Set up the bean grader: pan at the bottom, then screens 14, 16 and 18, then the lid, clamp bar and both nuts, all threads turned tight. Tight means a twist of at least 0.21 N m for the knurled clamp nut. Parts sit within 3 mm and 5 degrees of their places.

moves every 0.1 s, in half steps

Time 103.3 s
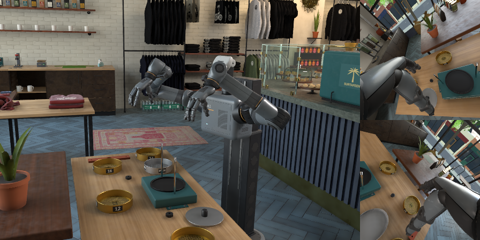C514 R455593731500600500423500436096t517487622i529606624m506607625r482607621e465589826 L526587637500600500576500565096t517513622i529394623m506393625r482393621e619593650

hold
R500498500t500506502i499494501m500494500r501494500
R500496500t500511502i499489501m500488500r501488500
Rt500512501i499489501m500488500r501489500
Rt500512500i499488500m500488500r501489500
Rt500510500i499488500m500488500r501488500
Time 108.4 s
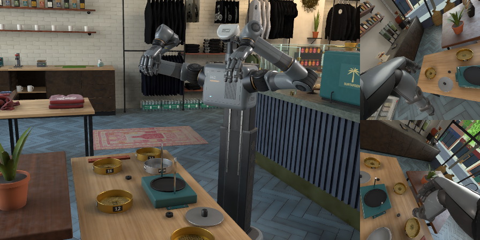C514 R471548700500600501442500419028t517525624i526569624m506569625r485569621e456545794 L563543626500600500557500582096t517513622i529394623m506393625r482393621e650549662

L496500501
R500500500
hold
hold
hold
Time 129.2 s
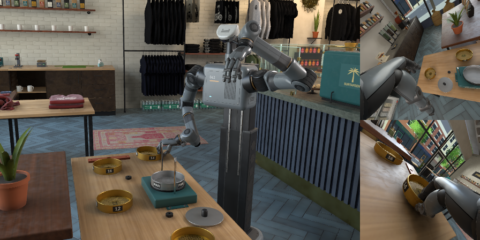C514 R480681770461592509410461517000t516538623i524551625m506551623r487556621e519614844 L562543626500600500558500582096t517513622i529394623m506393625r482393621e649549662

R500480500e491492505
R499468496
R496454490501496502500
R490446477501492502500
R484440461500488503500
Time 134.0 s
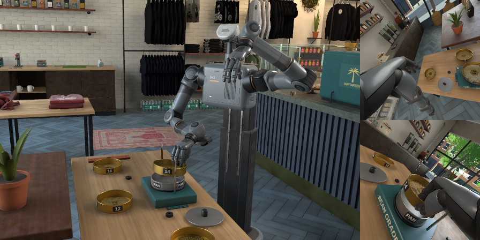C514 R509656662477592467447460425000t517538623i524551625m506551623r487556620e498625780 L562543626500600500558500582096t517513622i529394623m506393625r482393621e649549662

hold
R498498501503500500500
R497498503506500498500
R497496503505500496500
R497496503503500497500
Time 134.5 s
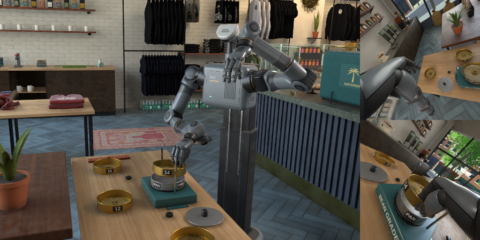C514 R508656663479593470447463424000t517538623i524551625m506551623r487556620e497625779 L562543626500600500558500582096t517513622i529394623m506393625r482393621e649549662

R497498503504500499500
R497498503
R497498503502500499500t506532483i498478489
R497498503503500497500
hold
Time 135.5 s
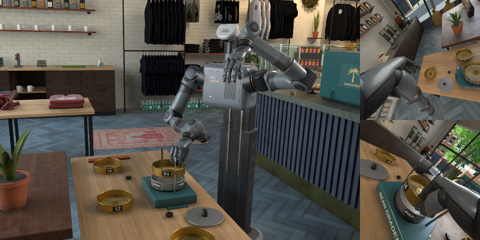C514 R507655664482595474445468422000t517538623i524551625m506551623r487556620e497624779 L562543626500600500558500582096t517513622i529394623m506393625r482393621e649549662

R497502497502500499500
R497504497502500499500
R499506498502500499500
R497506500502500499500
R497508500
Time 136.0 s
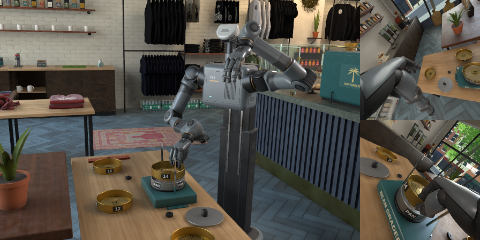C514 R507657663484596476445471422000t517538623i524551625m506551623r487556620e497624778 L562543626500600500558500582096t517513622i529394623m506393625r482393621e649549662

R500510500
R501512502
R500510500
R500510500
R500506500
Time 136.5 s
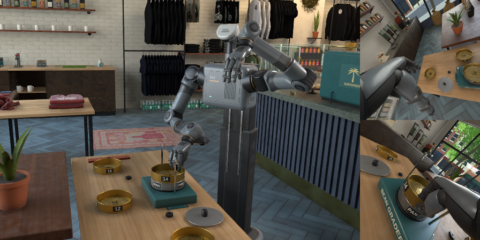C514 R506660663484596476445471422000t517538623i524551625m506551623r487556620e498625779 L562543626500600500558500582096t517513622i529394623m506393625r482393621e649549662

R501504502
hold
hold
hold
R500498500500500500500t503517494i499489496m500497499r500498499
Rt500501500i500499500m500499500r500499500
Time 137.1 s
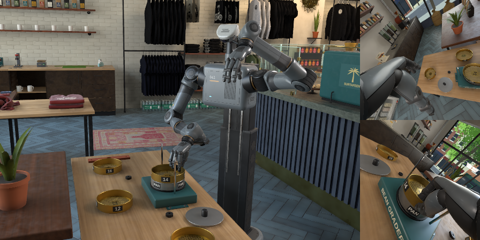C514 R507661663484596476445471422000t517538623i524552625m506551623r487556620e498625779 L562543626500600500558500582096t517513622i529394623m506393625r482393621e649549662

R500496500500500500500t500499500i500501500m500501500r500501500
Rt500499499i500501499m500502499r500502500
Rt500500499i500504500m500503499r500503500
Rt500500499i500503499m500503500r500503500
R501496502t501494500i501513499m500509501r499509500
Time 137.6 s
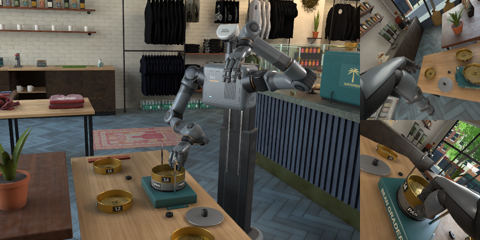C514 R507661663484596477445472422004t516534623i524554626m506554622r486559620e498625778 L562543626500600500558500582096t517513622i529394623m506393625r482393621e649549662

R501494502t501487500i501513498m500514502r499513501
R498488501t501490501i501514500r499510501
R498480501t500496500i501507500m500507501r500504501e492494497
R500462500r500499500e489492494
R500446500t500501500r500499500e491494492
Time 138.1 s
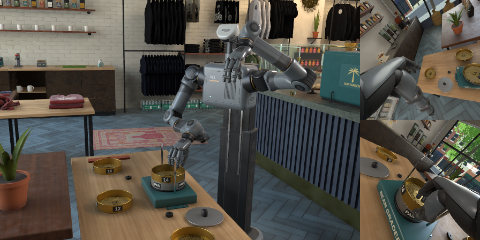C514 R507657663484596476445471422029t517523623i526569625m506568624r485570621e496624778 L562543626500600500558500582096t517513622i529394623m506393625r482393621e649549662

R497428505500502500500m500501500e492494491
R494412511500504500500e491492489
R484406522500510500500e492492491
R475412535498516501500e493496495
R458426549498526501500e494500508
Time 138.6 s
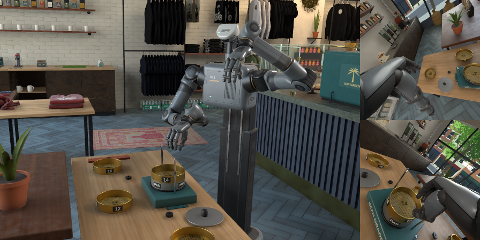C514 R504635666483596477441471425029t517524623i526569624m506569625r485569621e494622776 L562543626500600500558500582096t517513622i529394623m506393625r482393621e649549662

R442446561500532503500e493502519
R428472567498536504500e492502533
R420494566498536504500 L498500501
R413510559498536504500
R411520550498532504500 L500500500
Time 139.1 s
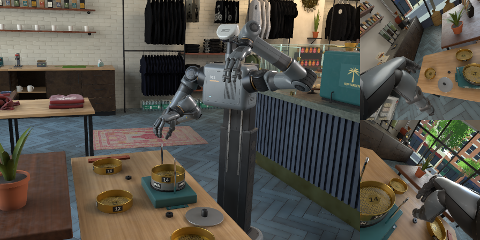C514 R484626684473595482420467449029t517524623i526569624m506569625r485569621e492623785 L562543627500600500558500582096t517513622i529394623m506393625r482393621e649549662

R410530543500530503500e490498538
R409536539500530503500e489494533
R409542536498528504500e491496529
R412546533498526504500e495496525
R415550533500526503500e496498520
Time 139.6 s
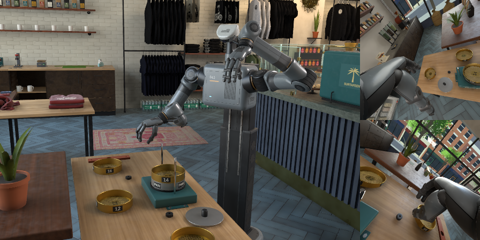C514 R459636695466594489411465472029t517524623i526569624m506569625r485569621e490622794 L562543626500600500558500582096t517513622i529394623m506393625r482393621e649549662

R418552534500526503500e499498514
R422560535500528503500e501500510
R425562538498530504500e502500506
R430566542500530506500e504502502
R436566542501530504500e505504496
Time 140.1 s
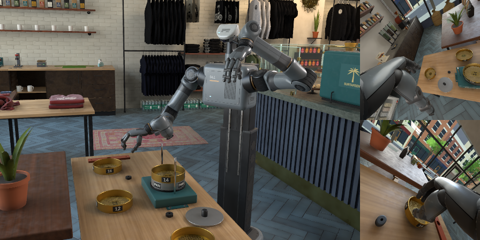C514 R440651704462593497408462494029t517524623i526569624m506569625r485569621e491622797 L562543626500600500558500582096t517513622i529394623m506393625r482393621e649549662

R446566541500528503500e506504492
R453560538500526503500e506504489
R465552530500520503500e505504488
R476542524500516503500e504504489
R486532515500510500500
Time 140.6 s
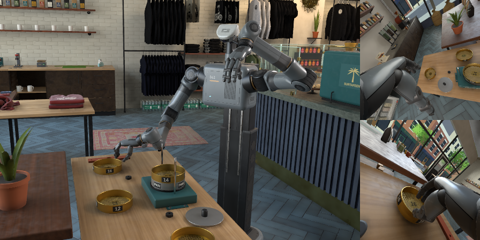C514 R427668715460591507410460516029t517524623i526569624m506569625r485569621e492623794 L562543626500600500558500582096t517513622i529394623m506393625r482393621e649549662

R494522508500504500500
hold
hold
R500500500
hold
Rt500502500i500498500m500497500r500497500
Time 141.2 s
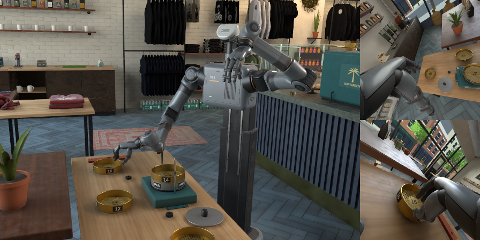C514 R426671716460591508410459518029t517524623i526569624m506569625r485569621e492623793 L562543626500600500558500582096t517513622i529394623m506393625r482393621e649549662

R502508499t500505500i500496500m500495500r500495500
R503518500502500499500m500495500r500495500
R503528500t500504500i500496500m500495500r500495500
R503532500503500500500t500503500i500496500m500495500r500495500
R503532500t500503500i500496500m500495500r500495500
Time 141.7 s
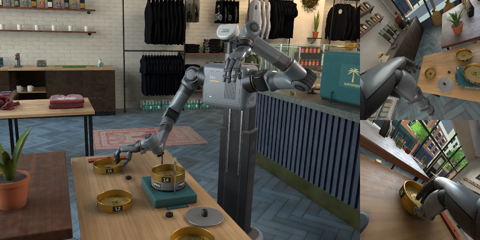C514 R426676716461591509410460517017t517530623i525564624m506562625r486562621e493624792 L562543626500600500558500582096t517513622i529394623m506393625r482393621e649549662

R500528500t500504500i500496500m500495500r500495500
R500520500t500504500i500496500m500495500r500495500
R500514500t500504500i500496500m500495500r500494500
R500508500t500504500i500496500m500495500r500499500
R500504500t500504500i500495500m500495500
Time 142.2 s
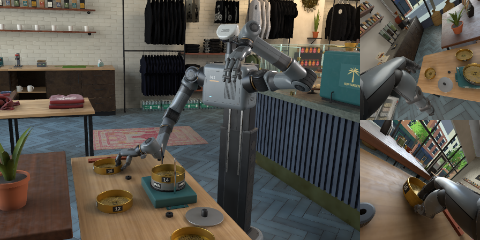C514 R426682716460591509410459517004t517535624i524558625m506554625r487556622e494624790 L562543626500600500558500582096t517513622i529394623m506393625r482393621e649549662

Rt500499500i500495500
Ri500495500m500499500
Rt500508498i500497499m500497498r500498499
Rt502522492i499491496m500494497r500496498
Rt503524491i499491495m500494497
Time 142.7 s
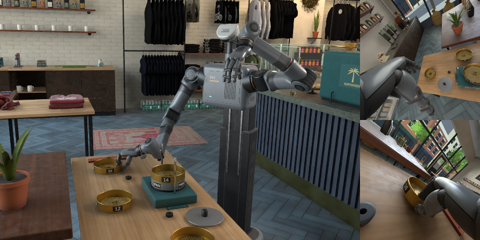C514 R426682716461591509410460517000t517536623i524553625m506552625r487556621e494624790 L562543626500600500558500582096t517513622i529394623m506393625r482393621e649549662

Rt503524490i499489495m500493496
Rt503524489i499488494m500492495
R500494500t503523490
R500486500
R501478502
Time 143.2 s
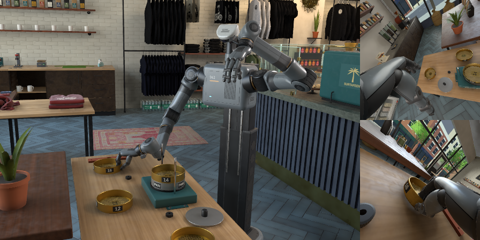C514 R426681716461592509410460517000t517539623i524554624m506552624r487556621e494624790 L562543626500600500558500582096t517513622i529394623m506393625r482393621e649549662

R503466500
R503450497
R509434492500496500500t504526488i499486494m500491496r500497499e488492513
R517422486500494500500t504529485i499484492m500490494r500496498e486492512
R529414472500490503500t505532483i499482491m500488494e490494504
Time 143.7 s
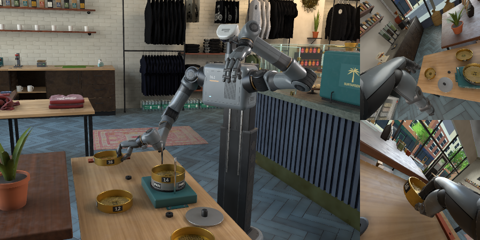C514 R428667714461592508409460515000t517539623i524554624m506552625r487556621e492623794 L562543626500600500558500582096t517513622i529394623m506393625r482393621e649549662

R537410460500486503500r500495498
R548414448501480502500r500496499
R554424443501478502500
R557432435501476502500
R559440431500474500500e493494464
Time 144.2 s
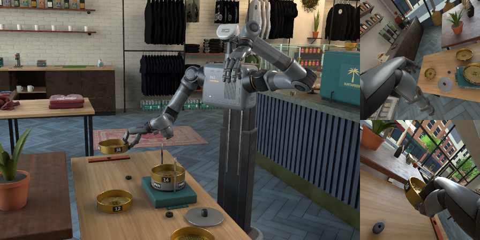C514 R441645700460592501408460498000t517540622i524554624m506551625r487555621e491622789 L562543626500600500558500582096t517513622i529394623m506393625r482393621e649549662

R562448425498474501500e492492460
R561454421498472501500
R561462418500472500500
R562470415500470500500
R563478414498468501500
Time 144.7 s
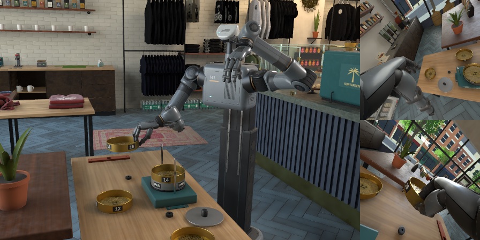C514 R457634678461592490412460475000t517540622i524554624m506551625r487555621e491620776 L562543626500600500558500582096t517513622i529394623m506393625r482393621e649549662

R567486416498466501500e502486456
R574492426498466501500e503488466
R582498439498464501500e507496478
R592502460498462501500t504531484m500488493r500495498e509504495
R599504480498462501500e506508510 L500498503
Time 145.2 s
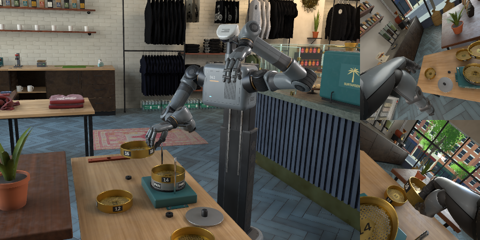C514 R478633659466592478425460448000t517540622i524554624m506551625r487555621e493619768 L562543626500600500558500582096t517513622i529394623m506393625r482393621e649549662

R603508501498462501500
R602514515499464498500
R595526521499468498500
R579538521500474500500
R553546515500484500500e504508526 L503500500
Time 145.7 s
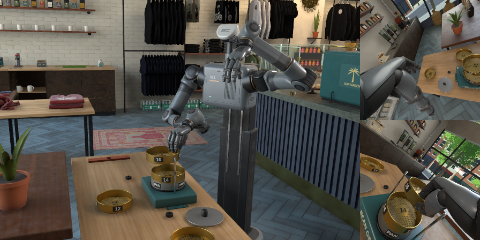C514 R505639662475592468444460428000t517540622i524554624m506551625r487555621e495623776 L562543627500600500558500582096t517513622i529394623m506393625r482393621e649549662

R529548509498490501500e500504518
R511540504
R501526502
R500510500
hold
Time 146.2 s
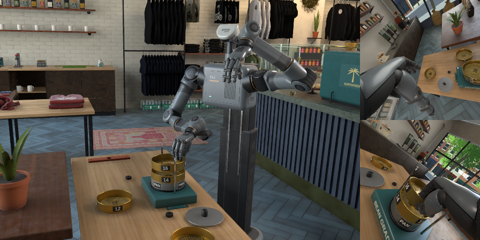C514 R508648663476591467447459425000t517540622i524554624m506551625r487555621e496624778 L562543626500600500558500582096t517513622i529394623m506393625r482393621e649549662

hold
hold
R500500500
R499502498500500503500
R499504498
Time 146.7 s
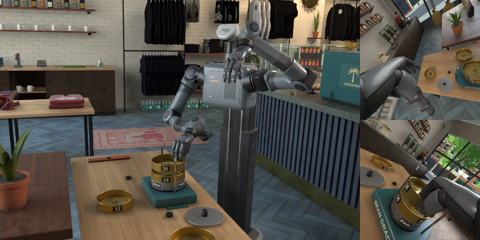C514 R508648662476591467448459425000t517540622i524554624m506551625r487555621e496624778 L562543626500600500558500582096t517513622i529394623m506393625r482393621e649549662

R500506500500500503500
R501506502500500503500
R501508502500500503500
R500510500500500503500
R500512500
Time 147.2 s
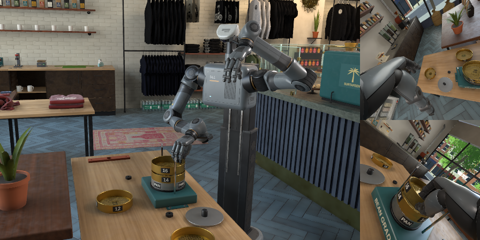C514 R508651662474591468448459425000t517540622i524554624m506551625r487555621e496624778 L562543626500600500558500582096t517513622i529394623m506393625r482393621e649549662

R500510500
R500508500
R501506502
R501504502
hold
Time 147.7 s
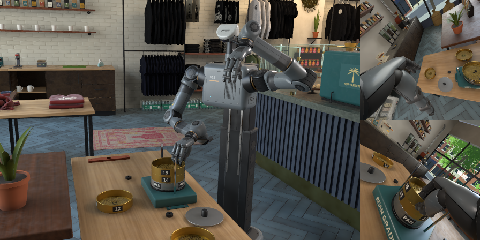C514 R508653662474591468448459425000t517540622i524554624m506551625r487555621e497624778 L562543626500600500558500582096t517513622i529394623m506393625r482393621e649549662

R498500501
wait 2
R500500500500500500500t503524490i499486494m500491495r500496498
R500498500t501508497i500495498m500497498r500499499
Rt500499500i500501500m500501500r500501500
Rt500499500i500501500m500501500r500502500
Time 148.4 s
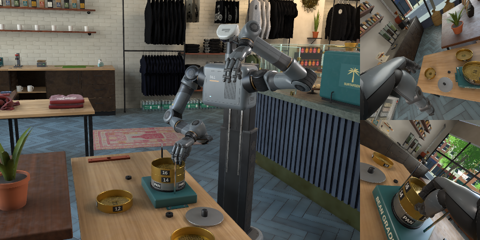C514 R508653662474591468448459425000t517537623i524556624m506553625r487556621e497624778 L562543626500600500558500582096t517513622i529394623m506393625r482393621e649549662

Rt500499500i500502500m500502500r500502500
Rt500499500i500502500m500502500r500502500
R501498502t500495500i501505500m500507500r500505500
R501494502t499487500i501512500m500513500r499510500
R500486500t499483500i501516500m500513499r499515500
R498476501t500482500i502518500m500514499r498517501
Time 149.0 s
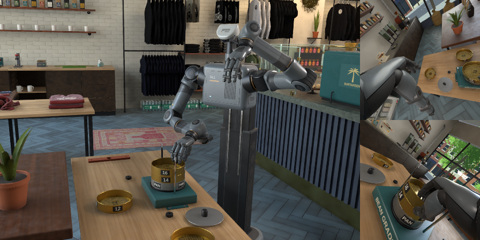C514 R508651662474591468449459425025t517526623i525568624m506565625r486567621e497624778 L562543626500600500558500582096t517513622i529394623m506393625r482393621e649549662

R500458500t500483500i502517500m500516500r499513501e491494492
R500440503500502500500t500482500i502517500m500518501r499515501e490492488
R496424517502506499500m500517500r499514500
R490416535502512499500t500493500
R481430561503522497500
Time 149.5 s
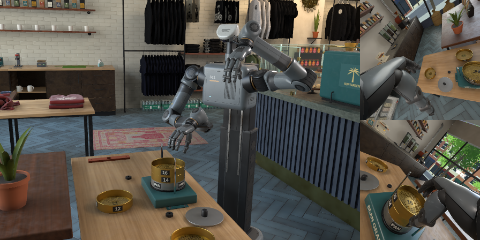C514 R507635666473591469445460427070t517503623i528590624m506590624r484590622e495623777 L562543626500600500558500582096t517513622i529394623m506393625r482393621e649549662

R474450583503530495500
R466476595505536493500e508512540
R462496596505538493500e508512546 L498498501
R458512592505538493500e512512553 L497500500
R455522589503540495500e514510556
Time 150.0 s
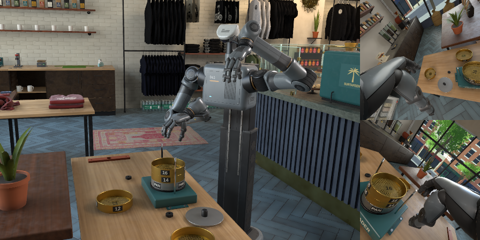C514 R498629690472594481423466447072t517502623i528591624m506591624r483591621e498626789 L562543626500600500558500582096t517513622i529394623m506393625r482393621e649549662

R453532586503540495500e514508559 L500500500
R449542581505538493500e515506561
R443550575503538492500e517502559
R439554571502538493500e517500557
R437560568500538494500e516498552
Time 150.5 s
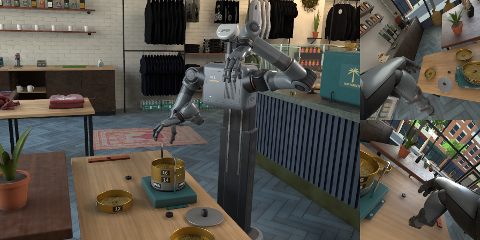C514 R484640712474596493407473477072t517502623i528591624m506591624r483591621e502627805 L562543627500600500558500582096t517513622i529394623m506393625r482393621e649549662

R436562566500538494500e518498548
R438560566499538493500e520498541
R441560567499538493500e521498537
R442558571499538493500e522496534
R446554573498538494500e522496531
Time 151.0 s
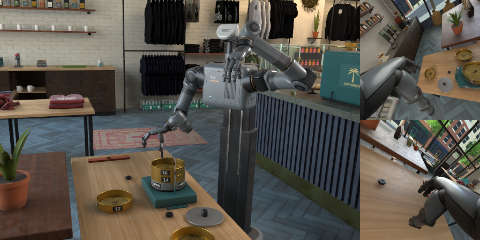C514 R468657730479598501403479511072t517502623i528591624m506591624r483591621e507626816 L562543626500600500558500582096t517513622i529394623m506393625r482393621e649549662

R449548576498538494500e520498530
R452546576498536494500e521498527
R458542573498534494500e521496524
R462536570496532495500
R469528559497526497500
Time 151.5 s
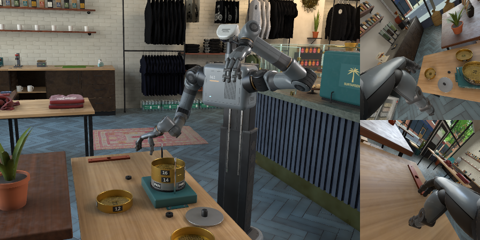C514 R456669751485599503411486543072t517502623i528591624m506591624r483591621e513625823 L562543626500600500558500582096t517513622i529394623m506393625r482393621e649549662

R475522548497522497500
R483516533499516498500
R490510519500510500500
R495504510500504500500
hold
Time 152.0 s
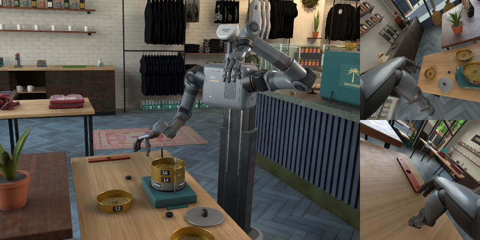C514 R451673759487599503417488554072t517502623i528591624m506591624r483591621e516625825 L562543626500600500558500582096t517513622i529394623m506393625r482393621e649549662

R501500502
hold
R500500500
hold
R500496500 L500496500
R500484500e496484501 L500484500e500486500
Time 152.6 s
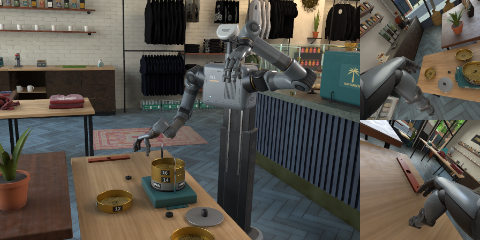C514 R452672759487599503417488554072t517502623i528591624m506591624r483591621e516625825 L562543626500600500558500582096t517513622i529394623m506393625r482393621e649549662

R500470500e496466501 L501470502e501468502
R500456500e497456500 L501456502e500458500
R501448502e500456500 L501448502e496454498
R500448500e500458500 L500448500e496454498
R500456500e500460500 L500456500e500458500
